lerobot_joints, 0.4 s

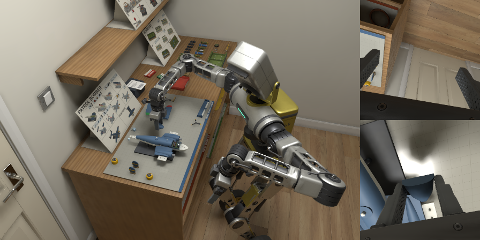R joints 93 61 -100 104 -90 83 79, 437 -297 105, 1 0 -100, -59 -81 0, 41. L joints -8 107 29 128 111 -76 14, 359 281 271, 29 -17 -94, 50 86 0, 110. Torso joints 388. Base. Camera 651 894 1228, -20 -71 -67, -95 30 -3
{"right_j1.pos": 93.4, "right_j2.pos": 61.3, "right_j3.pos": -99.5, "right_j4.pos": 103.6, "right_j5.pos": -90.4, "right_j6.pos": 83.0, "right_j7.pos": 78.5, "right_grip.pos": 37, "left_j1.pos": -8.3, "left_j2.pos": 107.0, "left_j3.pos": 29.0, "left_j4.pos": 127.7, "left_j5.pos": 110.8, "left_j6.pos": -75.8, "left_j7.pos": 14.5, "left_grip.pos": 100, "t1.pos": 388.1, "forward.pos": 0.0, "left.pos": 0.0, "turn_left.pos": 0.0}

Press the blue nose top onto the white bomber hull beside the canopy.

{"right_j1.pos": 97.0, "right_j2.pos": 52.6, "right_j3.pos": -98.4, "right_j4.pos": 117.5, "right_j5.pos": -87.4, "right_j6.pos": 85.3, "right_j7.pos": 100.0, "right_grip.pos": 28, "left_j1.pos": -8.3, "left_j2.pos": 107.0, "left_j3.pos": 29.0, "left_j4.pos": 127.6, "left_j5.pos": 110.9, "left_j6.pos": -75.9, "left_j7.pos": 14.4, "left_grip.pos": 100, "t1.pos": 387.3, "forward.pos": 0.0, "left.pos": 0.0, "turn_left.pos": 0.0}
